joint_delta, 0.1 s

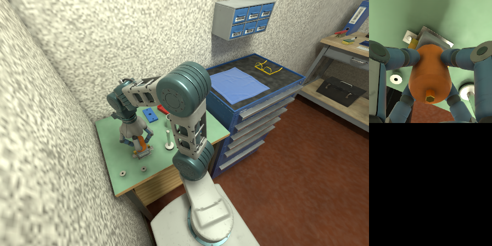R joints 7 -38 0 124 0 56 132, 472 129 942, -1 -1 -100, -18 -98 1, 45, tips 0 -32 156, 32 0 156, 0 31 156, -32 0 156. Torso joints 562. Base. Camera 10 126 1532, 59 -31 -74, -46 -89 0

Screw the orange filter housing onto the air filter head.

R469542491513503494681486t500517493i469502484m500469484r530502485
